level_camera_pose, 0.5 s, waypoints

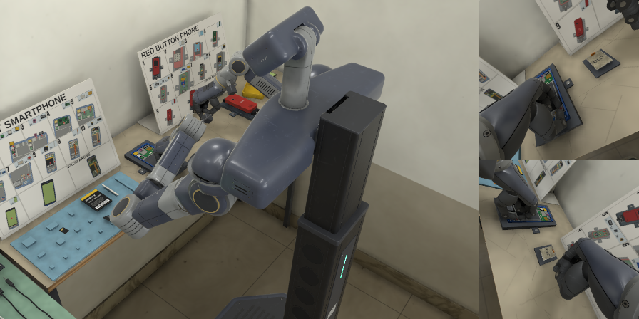R -84 1001 1403, 0 100 0, -100 0 -3, 0, tips 21 44 80, 17 48 124, 6 44 74, -10 40 66, -22 39 60. L -177 1066 1243, 5 100 4, 79 -2 -61, 0, tips 18 -36 107, 19 -55 108, 6 -44 68, -10 -42 61, -22 -40 55. Base. Camera 1078, 2 64 77, 100 -4 0
R479750601500600500400500497000t500500500i500500500m500500500r500500500l500500500 L456767561505600504579498439000t500500500i500500500m500500500r500500500l500500500 B500500500

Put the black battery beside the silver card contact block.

R479750601500600500400500496000i500500501 L456766561505600504579498439004t500504500i500495500m500500504r500500502l500500502 B501500500
